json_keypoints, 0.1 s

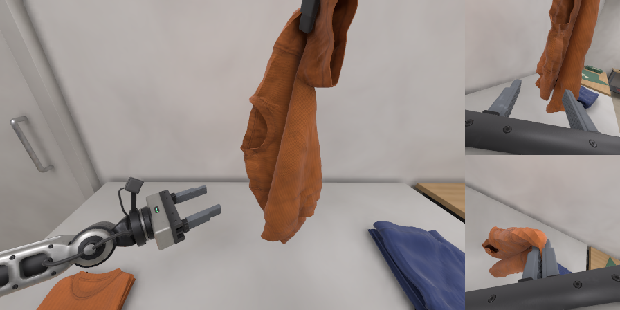R 471 -123 1438, 72 -17 -67, 36 -73 58, 3. L 436 56 1100, 52 -85 0, -85 -52 0, 67. Base. Head 0 27. Camera 132 0 1370, 89 0 -45, 0 -100 0
{"right": {"points": [384.6, -102.5, 1518.2, 466.9, -114.7, 1430.9, 475.3, -131.5, 1444.2]}, "left": {"points": [373.9, 158.5, 1099.9, 399.0, 33.4, 1099.8, 473.2, 78.4, 1099.6]}, "base": [0.0, 0.0, 0.000], "head": [-0.001, 0.471]}

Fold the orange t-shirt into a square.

{"right": {"points": [384.5, -102.5, 1518.4, 466.3, -113.6, 1430.3, 475.7, -132.5, 1445.3]}, "left": {"points": [373.8, 158.6, 1100.1, 399.1, 33.6, 1100.0, 473.2, 78.6, 1099.9]}, "base": [-0.1, 0.0, 0.000]}
